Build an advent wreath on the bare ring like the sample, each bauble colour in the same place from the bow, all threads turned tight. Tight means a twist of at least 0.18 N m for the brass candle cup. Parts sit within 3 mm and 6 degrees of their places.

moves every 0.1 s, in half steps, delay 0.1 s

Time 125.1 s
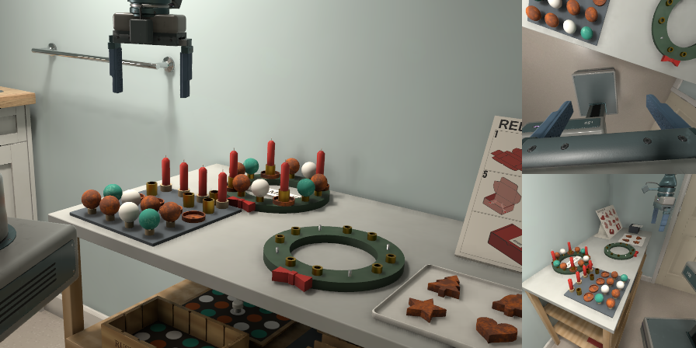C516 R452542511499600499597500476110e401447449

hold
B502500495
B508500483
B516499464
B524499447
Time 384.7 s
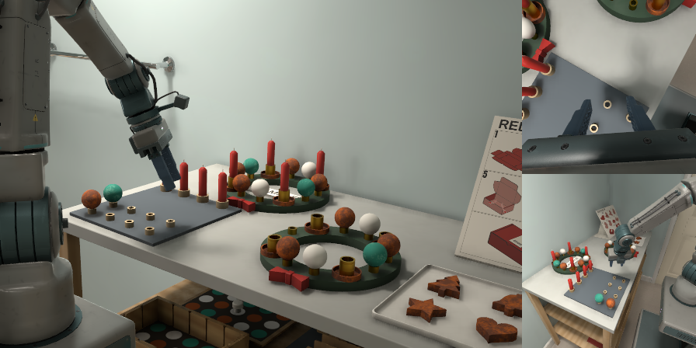C516 R452596561539592500501500400051e409492491

R430504558502462501500
R430504558502462501500
R430506558500462500500
R430506558500462500500
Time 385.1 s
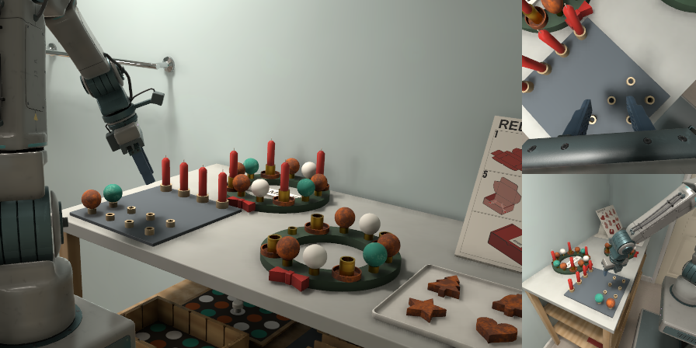C516 R438597573537592511528500404051e405493494

R430508558500462500500
R429508556500462500500
R429510556500462500500
R444514546500470500500
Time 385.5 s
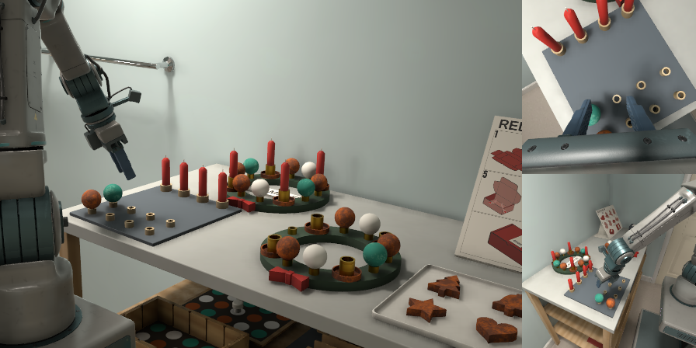C516 R423599584533592520552500415051e402495499

R463522531502480501500
R482520515502490501500
hold
R500502500
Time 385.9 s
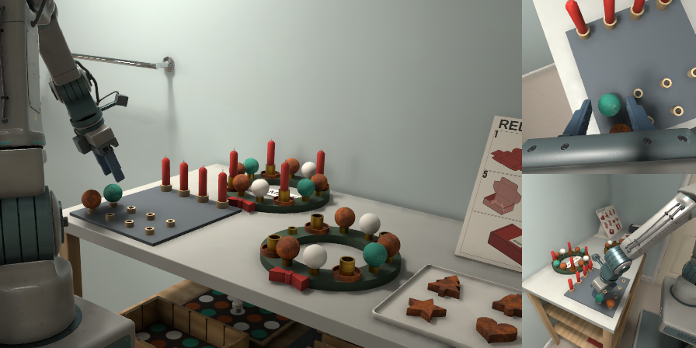C516 R418602589531592524560501420051e400497503

hold
hold
R502506501
R503518502498502499500
R502532504
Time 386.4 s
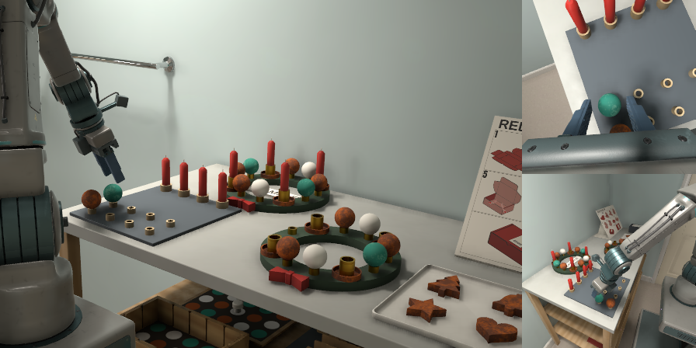C516 R418604589531592523560500420051e400497504

R501540503
R500542500
R500542500
R500536500
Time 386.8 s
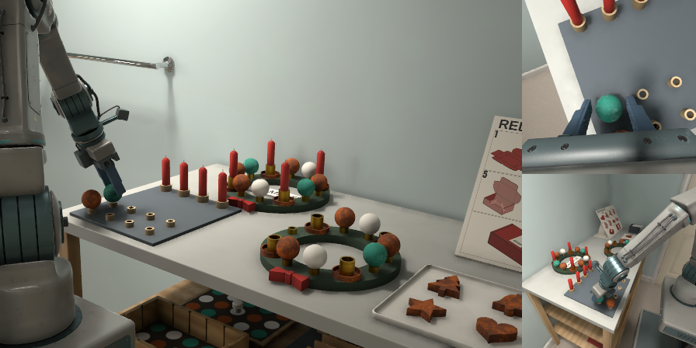C516 R418612589531592523559500420051e398500509

R500522500
R500510500
hold
hold
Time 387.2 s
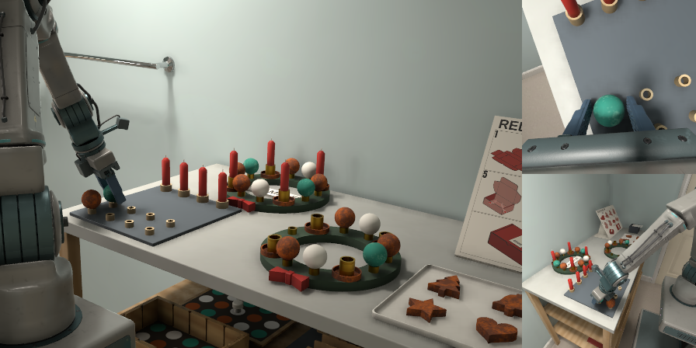C516 R418616589531592523559500420051e397501511

R501498498500500500496
hold
R500500500500500500496
hold
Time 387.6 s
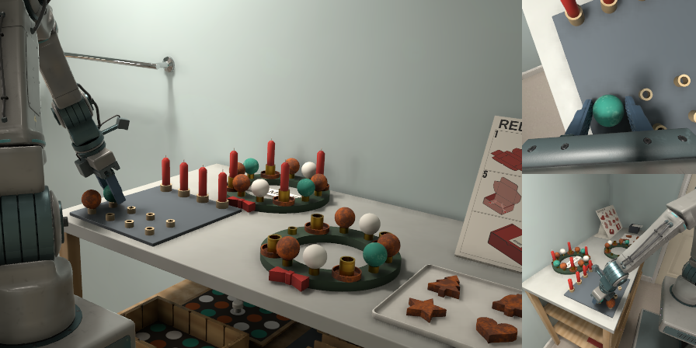C516 R418615589531592523559500420043e397501511

R500500500500500500496
hold
R500500500500500500496
hold
R500500500500500500496
hold
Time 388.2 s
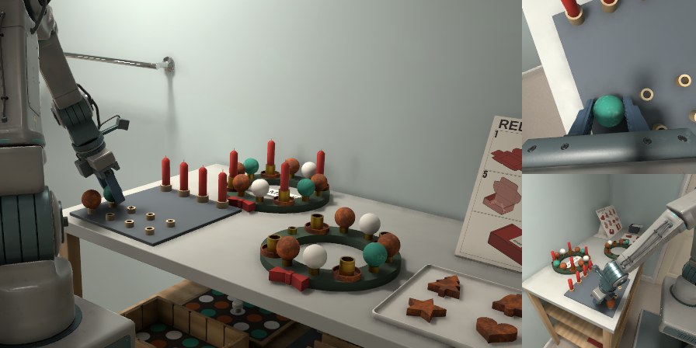C516 R418616589531592523559500420041e397501511

hold
R500482500
R500466500
R499452497
R508448495
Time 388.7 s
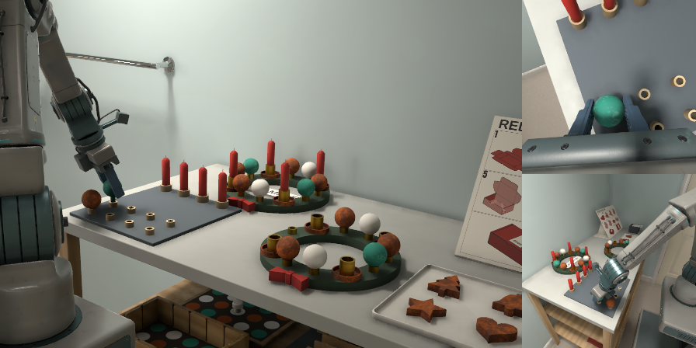C516 R418610589531592523560500420041e398499508

R540456484
R579470470
R604486460
R607494457
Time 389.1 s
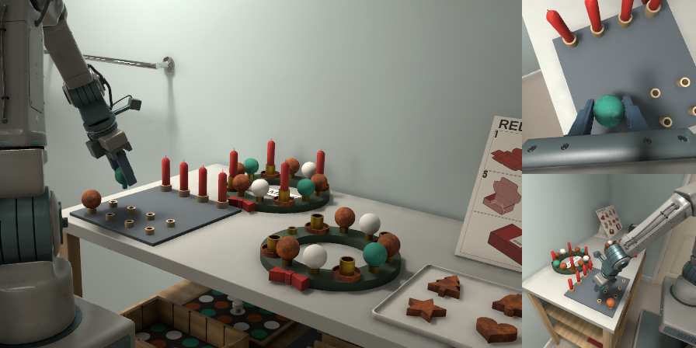C516 R431603584531592523560500420041e405495501

R608500455
R610500456
R611500455
R610498456501500498500
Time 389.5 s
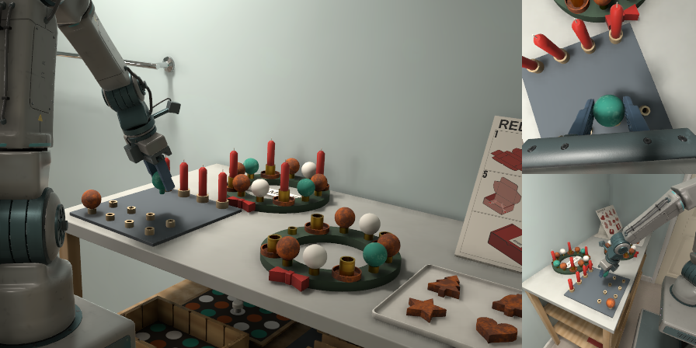C516 R454603575531592523560500420041e412494497

R608500455
R610500456
R610500456
R610500456498500499500
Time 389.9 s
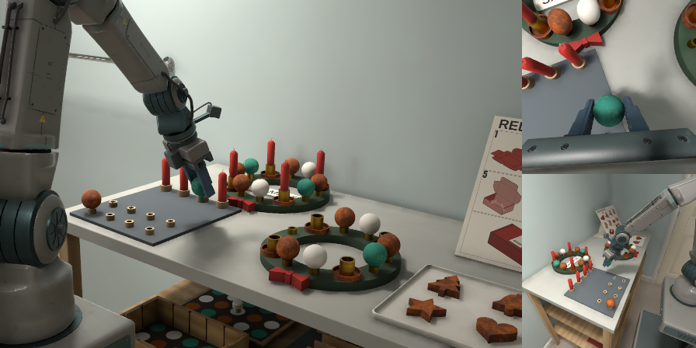C516 R476603566531592524560501420041e419494495

R610500456
R609502458
R610504456
R608506455
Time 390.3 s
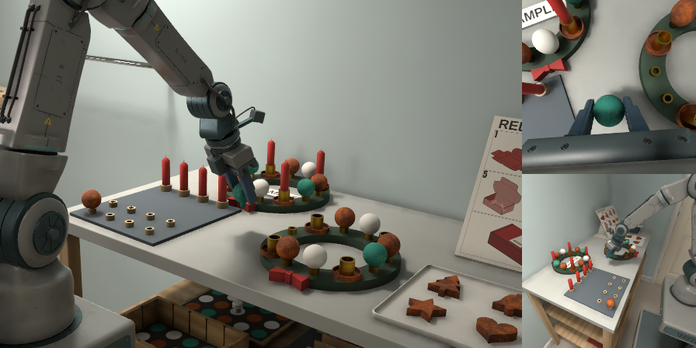C516 R499604558531592523560500420041e429496496

R600506458
R590506463
R565514474
R540522484
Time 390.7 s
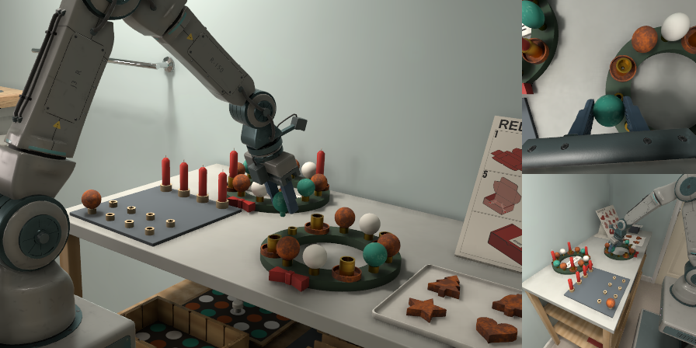C516 R517606550531592523560500420041e440499496

R516516493
R505506499
hold
hold
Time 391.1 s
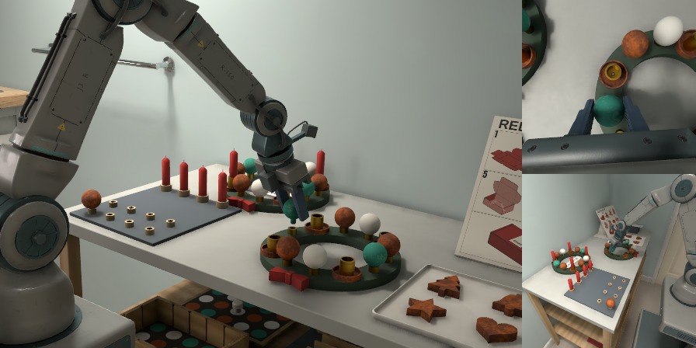C516 R519608549531592523560500420041e442500497

R500502500
R499504502
R498506503500498500500
R498506503
R499508502
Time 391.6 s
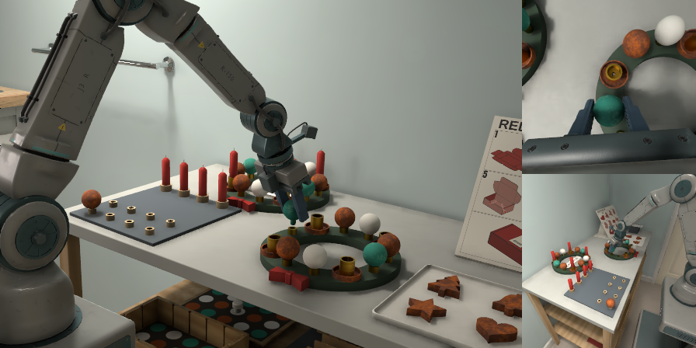C516 R519609550531592524561500420041e443500497

R499510502
R500510500
R500510500
R500510500
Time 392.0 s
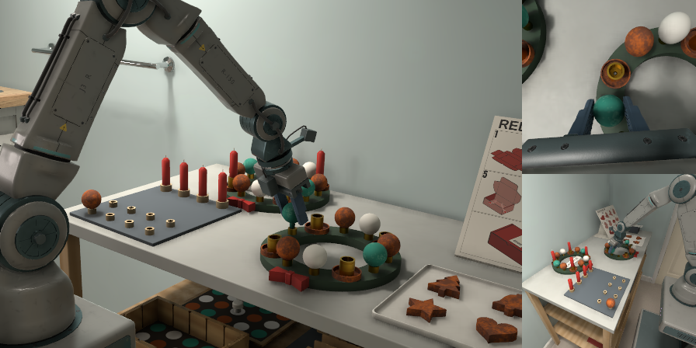C516 R519610550531592524561500420041e444501498

R500510500
R500510500
R500510500
R500508500
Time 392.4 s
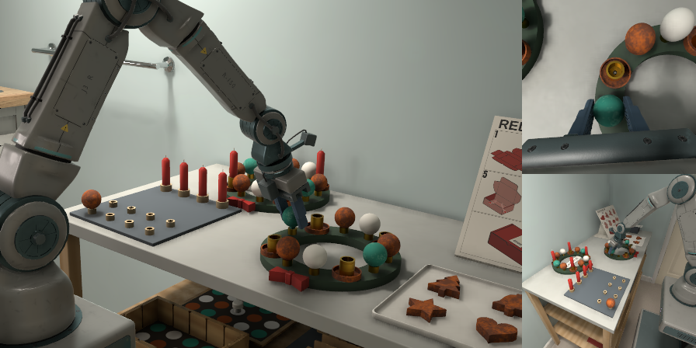C516 R519613550531592524561500420041e445501499

hold
hold
R498502499500500500510
hold
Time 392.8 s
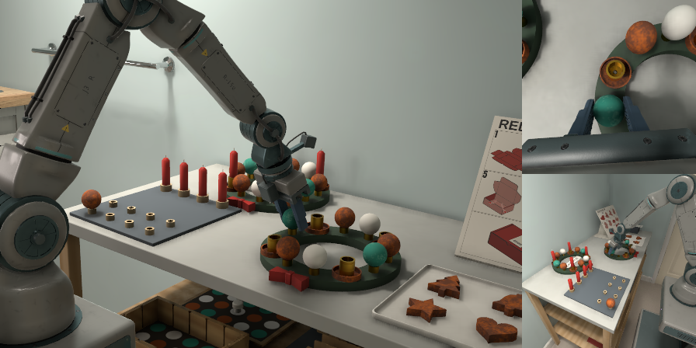C516 R519613550531592524561500420044e445501499

R500500500
hold
R500490500
R500478500
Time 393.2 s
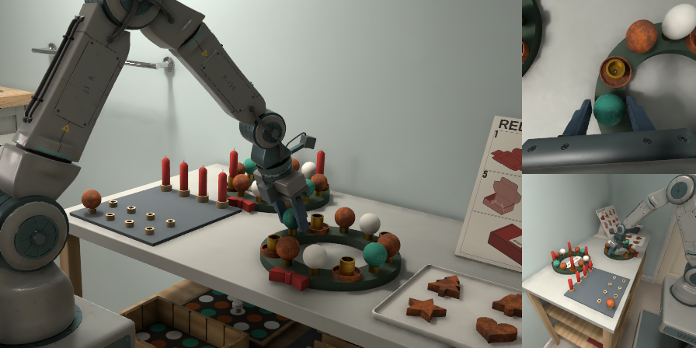C516 R519613550531592524561500420051e445501499

R496454502
R489430503
R470416508
R442422514
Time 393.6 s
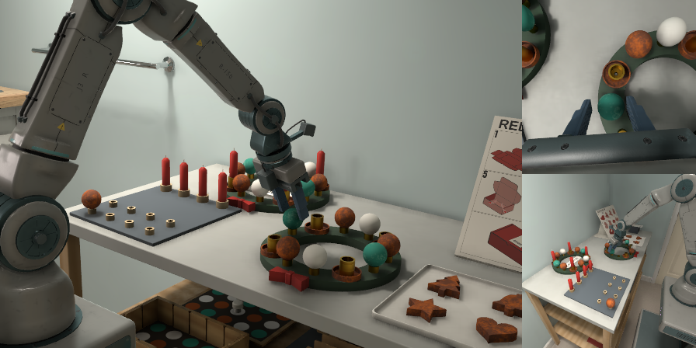C516 R517603550531592524561500420051e438497494

R417446522
R401472525
R395490528500502500500
R392498528
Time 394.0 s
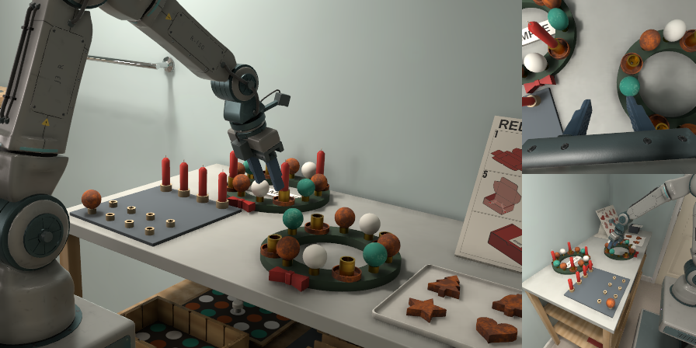C516 R500593555531592524560500420051e425493488

R392500528
R392500528
R392500528
R392502528
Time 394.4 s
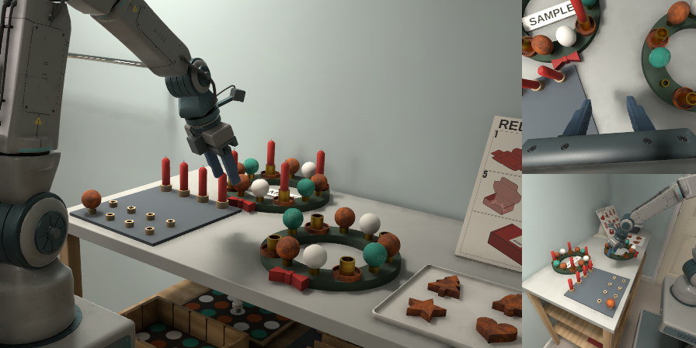C516 R478593561532592523560500420051e418491484

R392502528
R390504527
R390504527501500503500
R392506528
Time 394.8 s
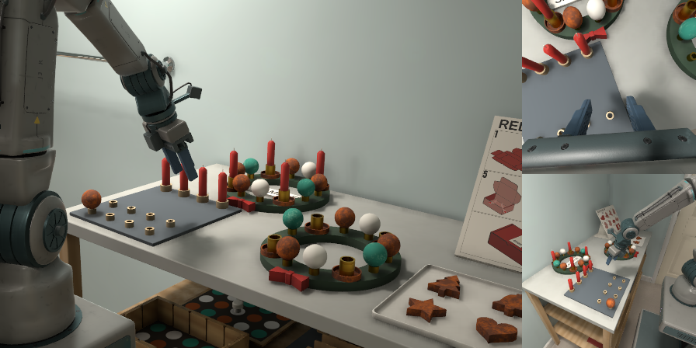C516 R455593566532592523560499420051e414491482

R392510528
R392514528
R393516527
R395520528
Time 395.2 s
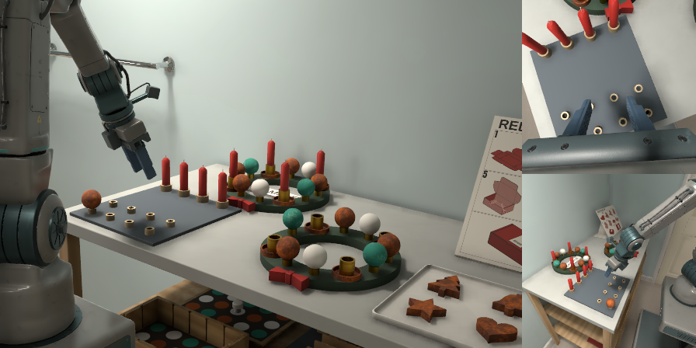C516 R433595572532592523560500420051e411491486

R399522528
R407524523500502500500
R426524518
R453528512e477510531
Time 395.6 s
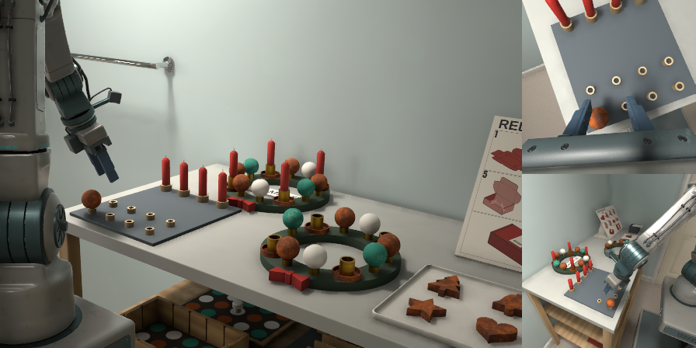C516 R413600577532592523559500419051e407493494

R478524505
R492512502
hold
hold
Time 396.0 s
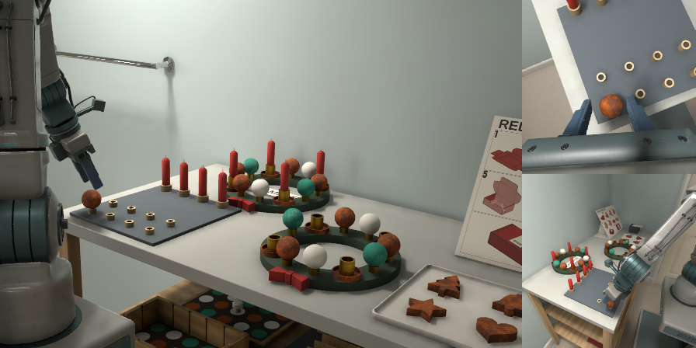C516 R409603578532592523559499419051e404494497

hold
R502512497499498502500
R503524495
R504534498501500503500
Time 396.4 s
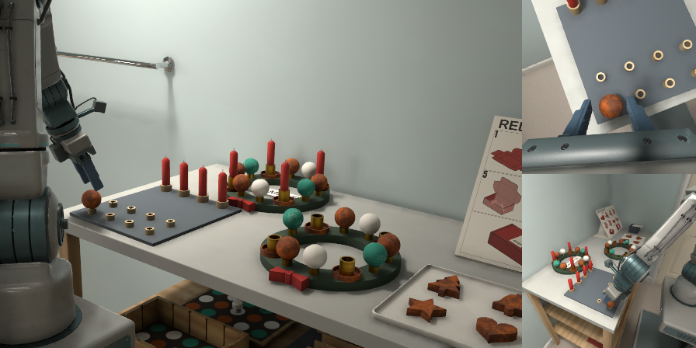C516 R409606577531592523560500420051e404494498

R500536500
R500538500500500500500
R500538500
R500528500
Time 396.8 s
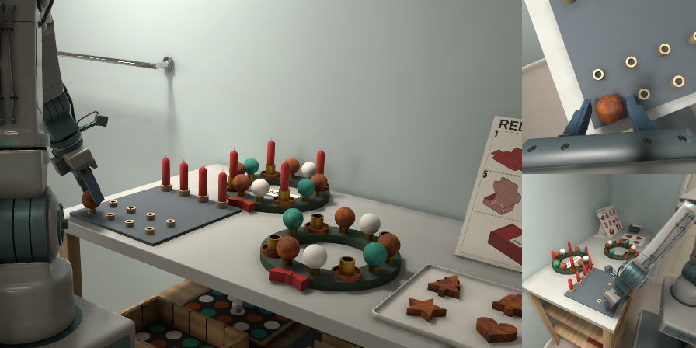C516 R409613577531592523559500420051e403496503

R500516500
hold
hold
R500500500
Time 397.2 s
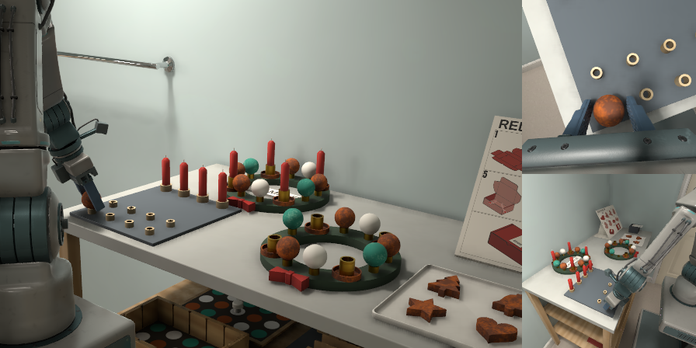C516 R409615577531592523559500420051e403497504

R500500500500500500496
hold
R500500500500500500496
hold
R500500500500500500496
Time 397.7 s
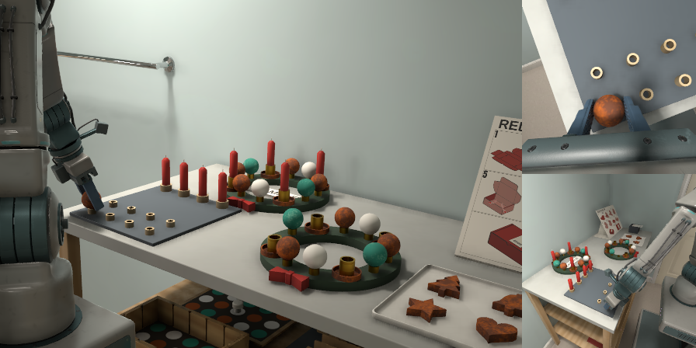C516 R409616577531592523559500420043e402497504

hold
R500498500500500500496
hold
R500500500500500500496
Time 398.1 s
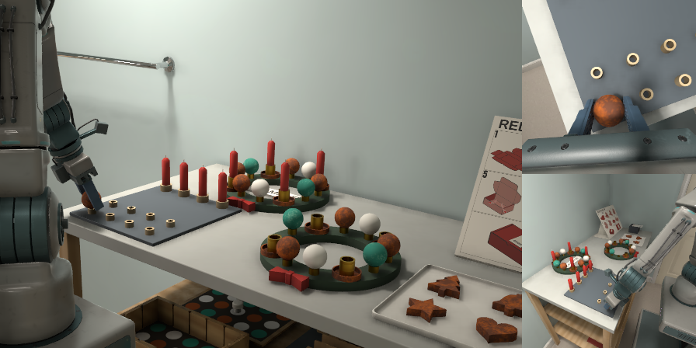C516 R409615577531592523559500420041e403497504

hold
hold
hold
R501482498
R501466498
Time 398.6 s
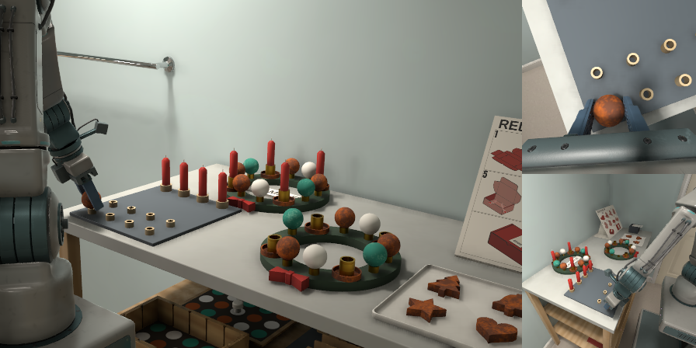C516 R409615577531592523559500420041e403497503

R501450498
R507448497
R540456484
R579470470
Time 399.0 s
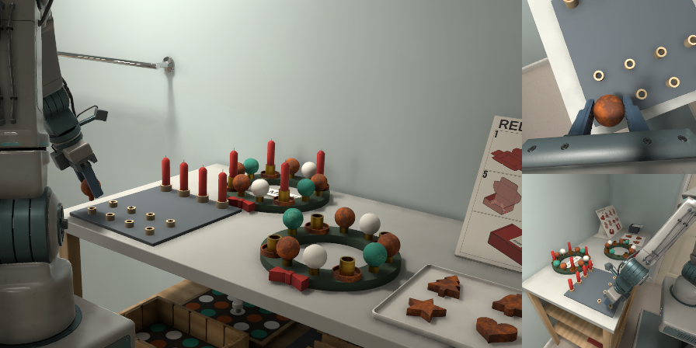C516 R410606577531592523560500420041e406494496

R605486461
R609496458
R611500459
R609500458
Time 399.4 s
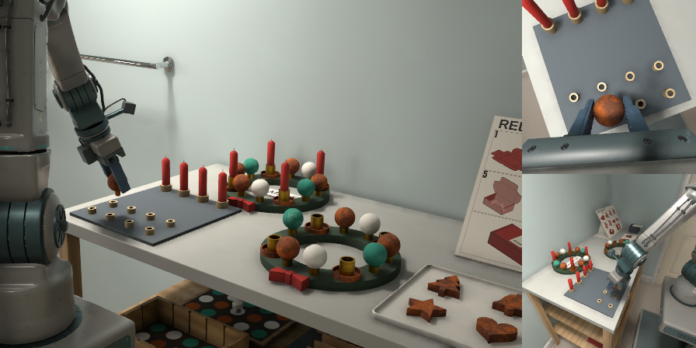C516 R431603569530592523560500420041e411491487

R612500458
R612500458501502498500
R610500456
R609500458
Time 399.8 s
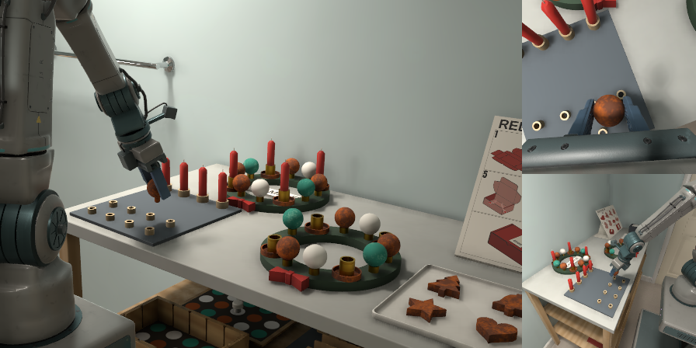C516 R454603561531592523559501419041e415491483

R611500459
R612502458
R610502456
R610502456499502497500
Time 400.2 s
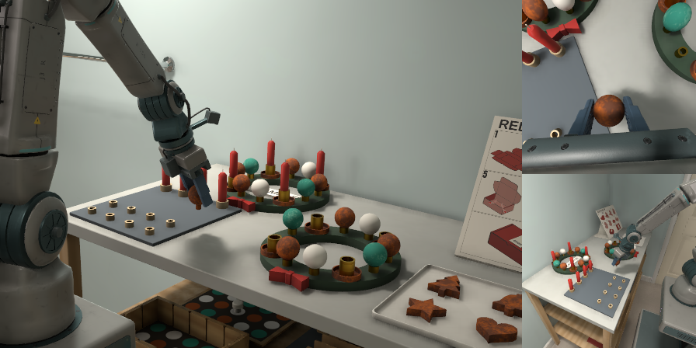C516 R476603552530592523559501419041e420491484

R611504459
R609506458
R604506460
R592508464
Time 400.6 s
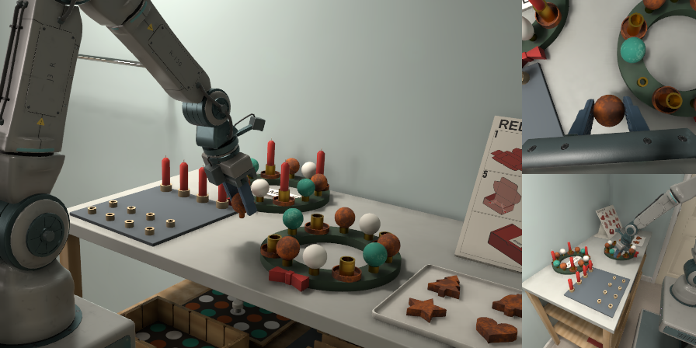C516 R498604544531592523558501418041e429493488

R566516476
R540524484498500499500
R517518491
R505506499
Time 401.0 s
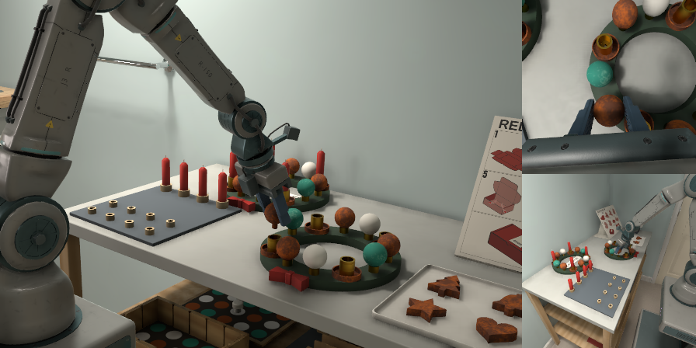C516 R511608539531592523558500419041e436496490

hold
hold
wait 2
R498502499
R498506496
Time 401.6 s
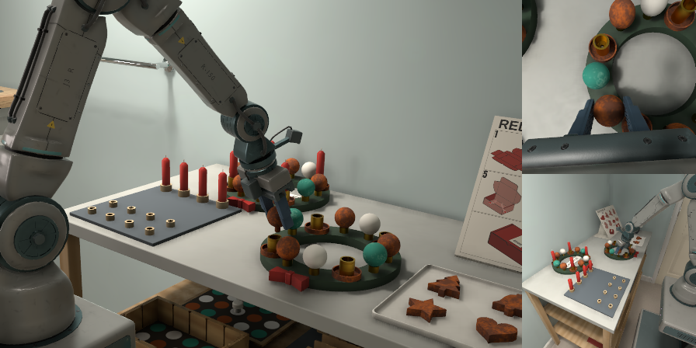C516 R511608539532592523558500419041e436496490

R498508496
R499510497
R498510499
R500510500
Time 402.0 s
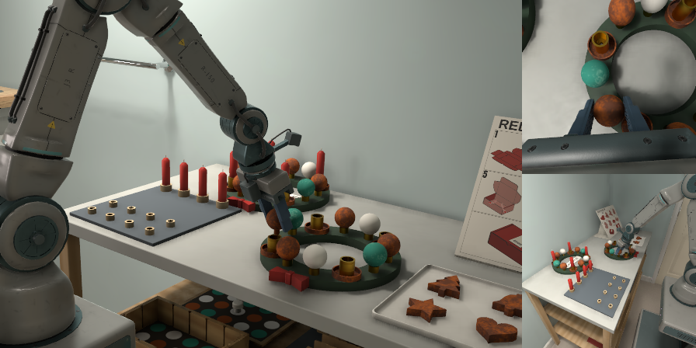C516 R510610539531592523558500419041e437496490

R500508500
R500510500
R500510500
R500510500
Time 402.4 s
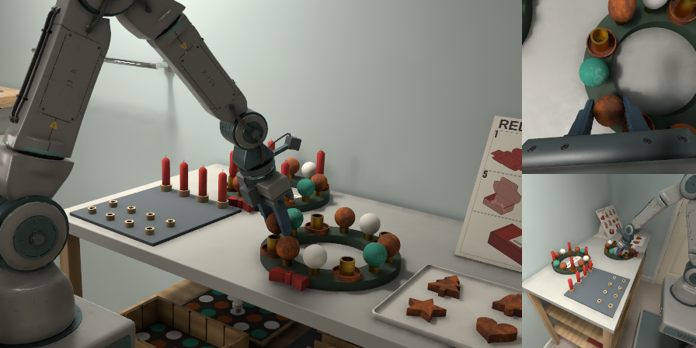C516 R510612539532592523558500419041e438497491

R500508500
hold
hold
R498502499500500500510
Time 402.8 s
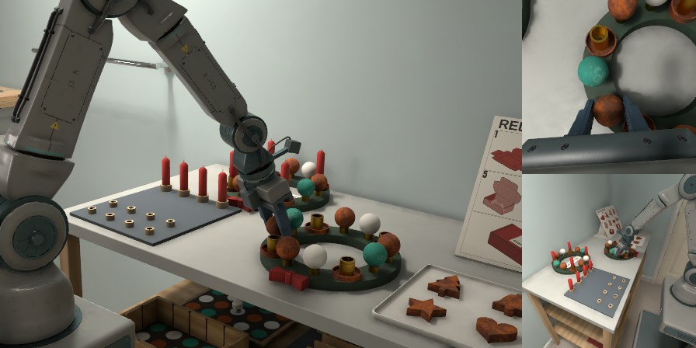C516 R510613539532592523558500419041e439497492

hold
R500500500
hold
R500492500
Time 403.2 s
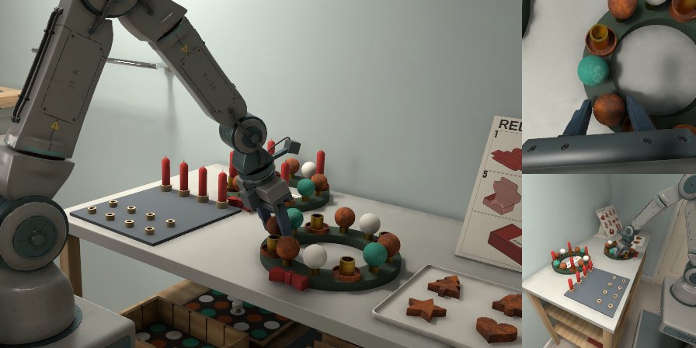C516 R510613538532592523558500419051e439497491

R500478500
R498456503
R495430509
R486418524497500505496
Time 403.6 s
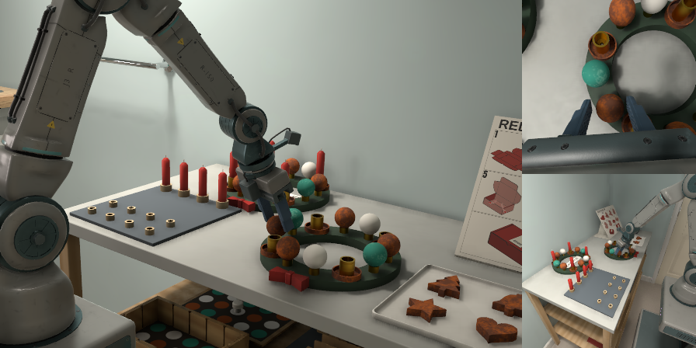C516 R510605539532592523558500419051e434495489

R473420545494500510500
R464434564489498514496
R456450576489498514500
R451466585489500514496
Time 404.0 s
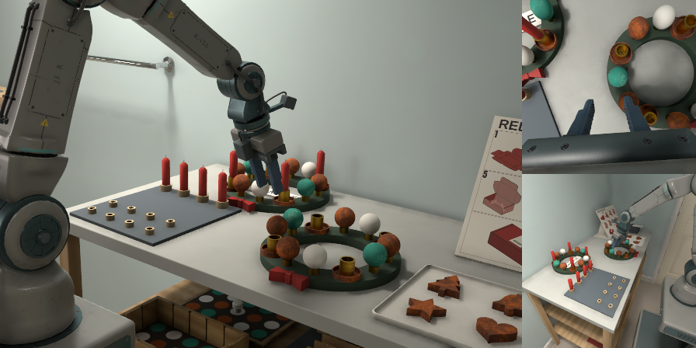C516 R503591551524596517559500419043e430494490

R448482590490500517500
R449490593490500517496
R449498593491500515500
R446506594489498514496
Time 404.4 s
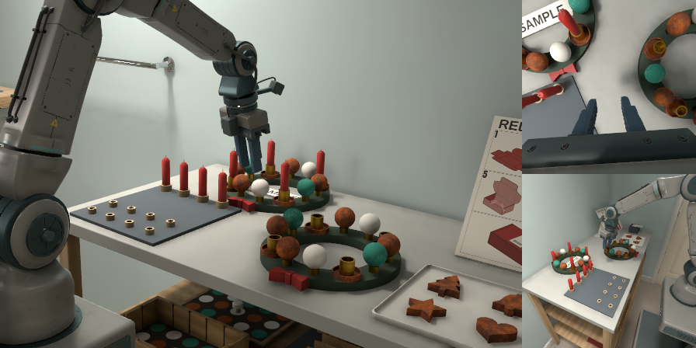C516 R493588569513599510558500419035e432498501

R446512594489498514500
R450514587491498515500
R455516578492500514500
R464520560494500510500
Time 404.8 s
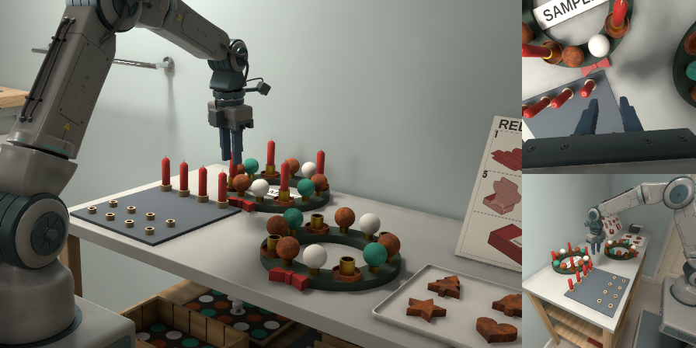C516 R482591587503600502559500419031e435505515

R479528539
R490522517498500503500
R497510505
R499504502
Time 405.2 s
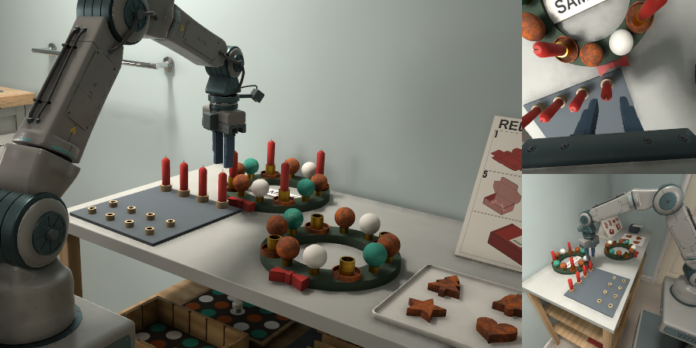C516 R479595593499600500559500419031e436509520

hold
hold
R501510503501500498500
R500522507
R499534506
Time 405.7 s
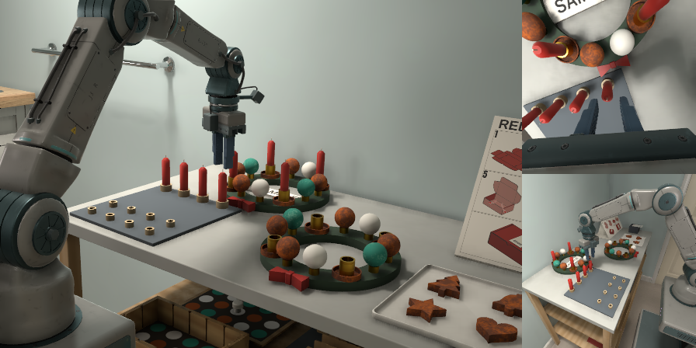C516 R479596593500600500559500419031e437510521

R501538503
R500540500
R500540500
R500540500
